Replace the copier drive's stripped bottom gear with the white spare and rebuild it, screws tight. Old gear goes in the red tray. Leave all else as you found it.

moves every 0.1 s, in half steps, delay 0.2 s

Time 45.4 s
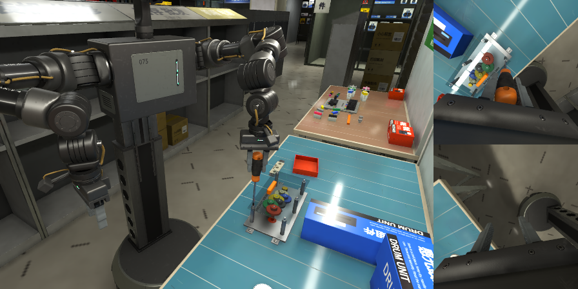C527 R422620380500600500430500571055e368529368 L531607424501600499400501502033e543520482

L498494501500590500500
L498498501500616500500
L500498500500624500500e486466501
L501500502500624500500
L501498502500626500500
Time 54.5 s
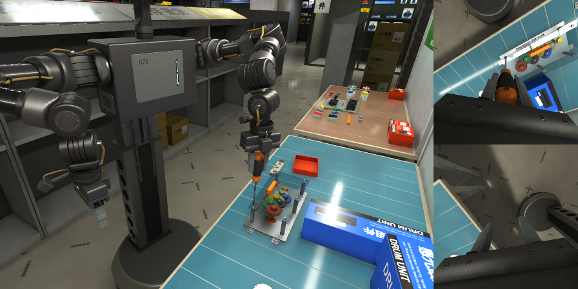C527 R422620380500600500430500571055e368529368 L532607424500600500591500541033e543519481

L498504501501372502500e501500502
L500504500501372502500
L500504503500372500500e501498502
L498504501500372500500e501500502
L498504501500372500500e501500502
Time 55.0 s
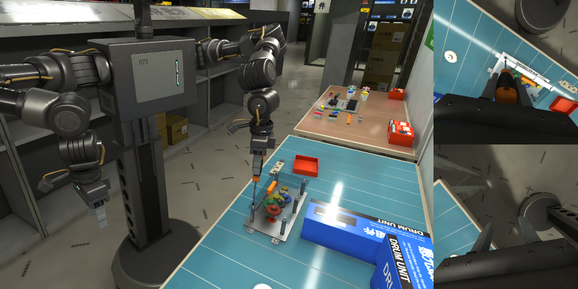C527 R422620380500600500430500571055e368529368 L532607424500600500521500598033e543519482

L500504500501372502500e501500502
L500504500501372502500
L500504500501386502500e501500502
L500504503500428500500
hold
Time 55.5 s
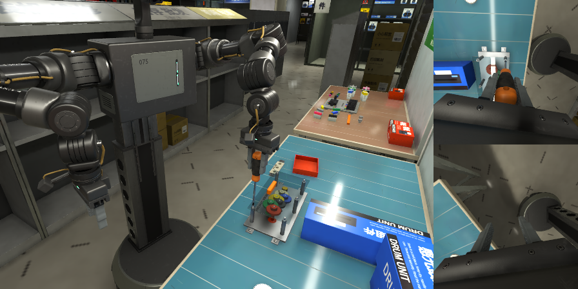C527 R422620380500600500430500571055e368529368 L532607424500600500419500559033e543519482

hold
L500504500501498502500
hold
hold
L501496502
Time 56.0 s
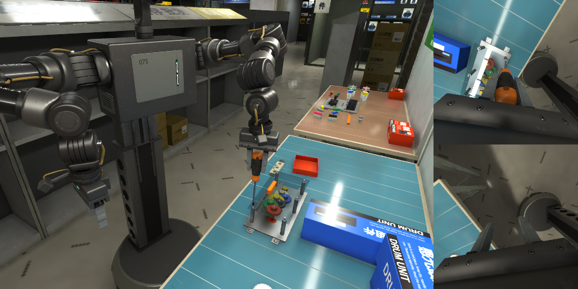C527 R422620380500600500430500571055e368529368 L531607424500600499405501531033e543519482

L501490502500506500500
L501486502500544500500
L500490503500588500500e488468501
L498492501500616500500e484464499
L498494501500622500500e483468498
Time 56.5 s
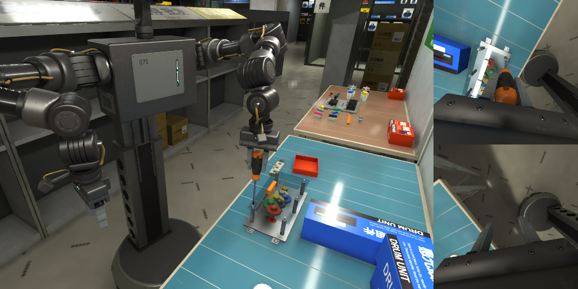C527 R423620380500600500430500571055e368529368 L532606424500600500408500540033e543517482

L500494500500622500500
L503496500500622500500e482468499
L503496500500624500500
L500494500500622500500e486480498
L498494501500622500500e494492499
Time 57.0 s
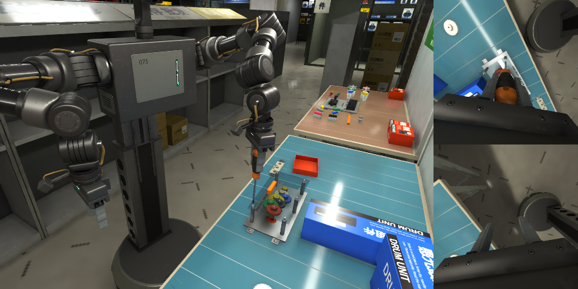C527 R422620380500600500430500571055e368529368 L532605424500600500484500599033e539510482

L501494502500622500500e498496501
L503496500500622500500e497496500
L502496499500624500500e497498500
L500494500500622500500e497496500
L500494500500622500500e497496500
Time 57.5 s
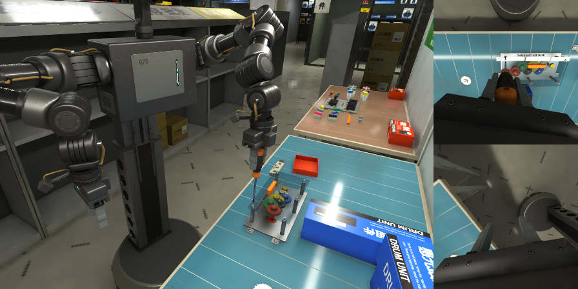C527 R422620380500600500430500571055e368529368 L532604424500600501576500565033e537506481

L500494500500622500500e497494500
L500496500500624500500e497496500
L500494500500624500500e498496501
L500494500500616500500e502500503
L510492503500582500500
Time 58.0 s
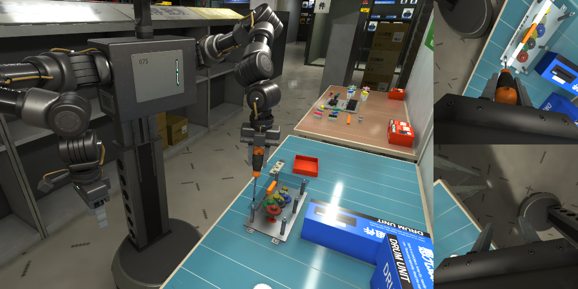C527 R422620380500600500430500571055e368529368 L532603424501600501595500468033e536505481

L523492508500542500500
L549492516500524500500e527504520
L574492522501528502500e539510528
L597496530501536502500e548518534
L612496533500540500500e549520536
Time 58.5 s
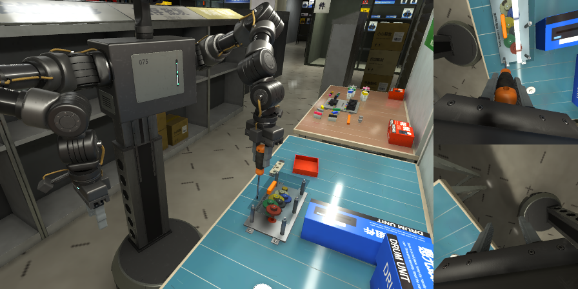C527 R422620380500600500430500571055e368529368 L536601425501600500560499420033e538505483

L615498536500542500500e544518535
L614498535500542500500
L597502530499536498500
L574504522499528498500
L545508514500518497500
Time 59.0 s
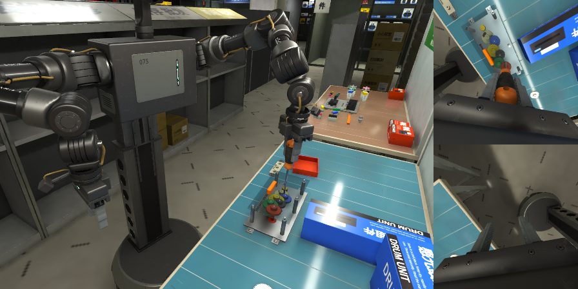C527 R423620380500600500430500571055e368529368 L562600433500600500531500405033e549509491

L525508506
L507506502500502500500
hold
hold
L501500502
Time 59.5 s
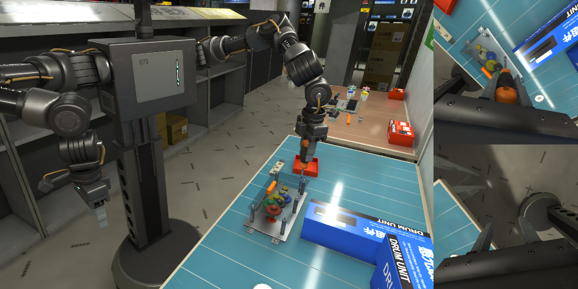C527 R422620380500600500430500571055e368529368 L573602436501600500517500402033e550510493

hold
L500500500
hold
hold
L500500500500468500500
L500502500500440500500
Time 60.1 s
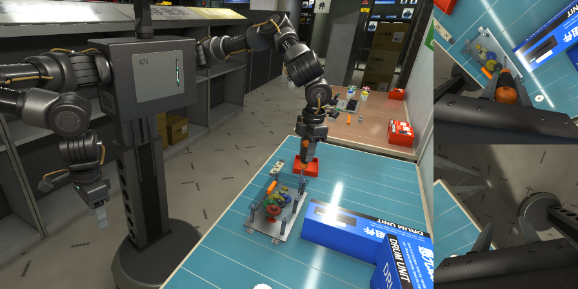C527 R422620380500600500430500571055e368529368 L573602436500600500517500402033e551511493

L500504500500440500500e511524502
L500506500500460500500
L498510501500468500500
L498512501500464500500
L496512501500462500500
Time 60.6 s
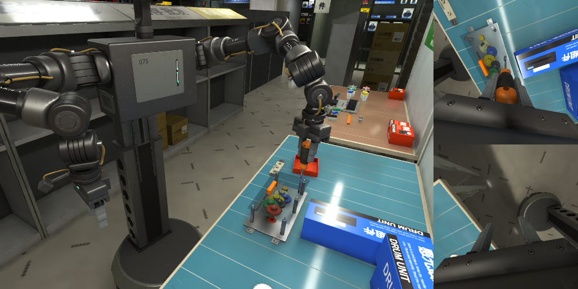C527 R422620380500600500430500571055e368529368 L573603436500600500549500413033e552514493

L497514500500464500500
L498514501500476500500
L498516501500488500500
L500514500
L500510500500492500500
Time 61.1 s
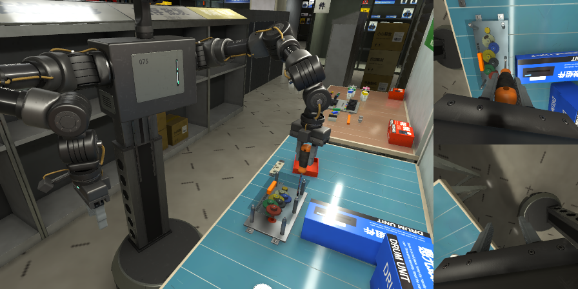C527 R422620380500600500430500571055e368529368 L573606436500600500571500429033e553518493

L500504500500456500500
L500504500500414500500
L501504502500388500500
L501504502500380500500e506520501
L500504503500378500500e504510502
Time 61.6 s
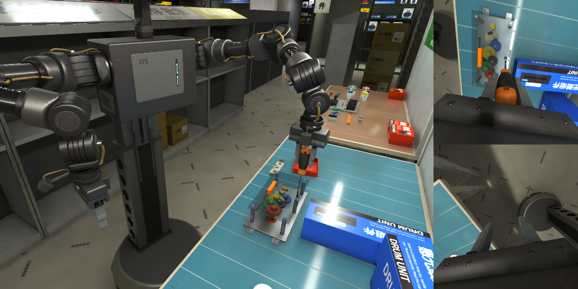C527 R422620380500600500430500571055e368529368 L572608436501600501588500452033e554521492

L500504503500378500500e501500502
L500504503500380500500
L501504502500380500500e501502502
L500504500501380502500e500502500
L498504501501380502500e500500500
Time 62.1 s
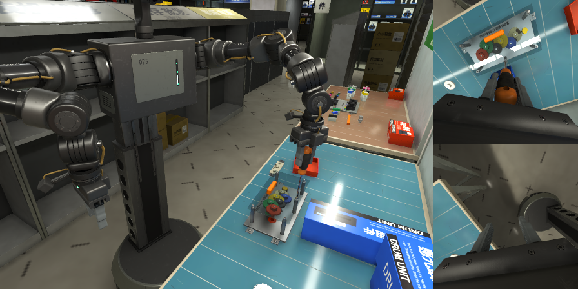C527 R422620380500600500430500571055e368529368 L572608436500600500588500548033e555523493

L498504501500380500500e502498503
L498504501500380500500
L498504501500382500500e502500503
L498504501501380502500e501500502
L500504500500380503500e501496502
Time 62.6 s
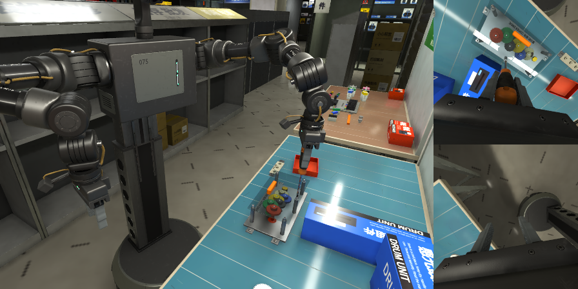C527 R422620380500600500430500571055e368529368 L572608436500600500516500599033e555523494

L500504500501378502500
L499504498500380500500e501504502
L497504500500380500500e501500502
L500504500498380501500e502498503
L500504500498382501500e504500505
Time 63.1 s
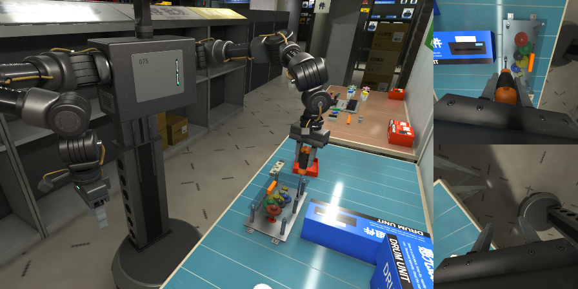C527 R422620380500600500430500571055e368529368 L572608436500600500420500559033e556524494

L500504500498382501500e501498502
L500504500500380500500
L502504499500378500500e499508496
L502504499500388500500
L500504500498426501500
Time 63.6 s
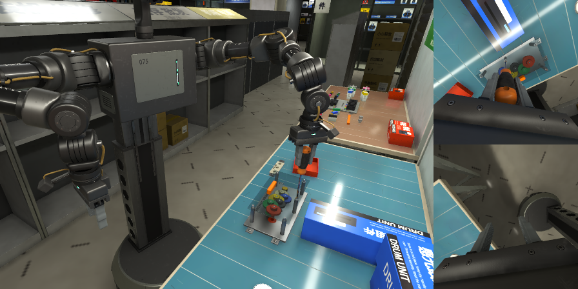C527 R422620380500600500430500571055e368529368 L572608436501600499407501464033e556523494

L500504500
L500504500498494501500
hold
hold
L500498500e498488501
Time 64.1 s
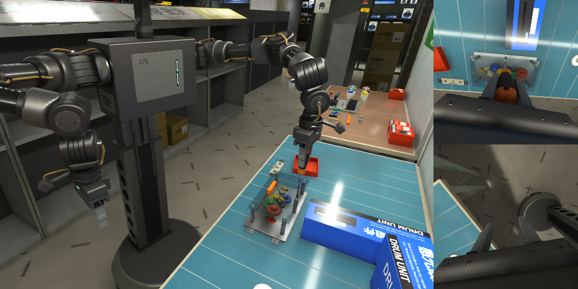C527 R422620380500600500430500571055e368529368 L572608436501600500438500422033e556525494

L500492500500508500500
L500492500500546500500
L500494500500590500500
L498498501500618500500e492472499
L500496500500626500500
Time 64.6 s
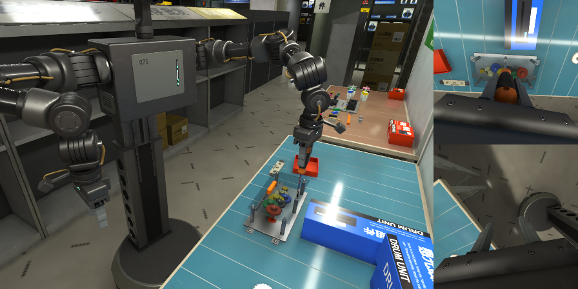C527 R423620380500600500430500571055e368529368 L572607436501600500435500424033e556522494

L500498500500626500500e494484499
L500498500500624500500
L501500502500624500500e501500502
L501500502500624500500e500502500
L501500502500624500500e501504502
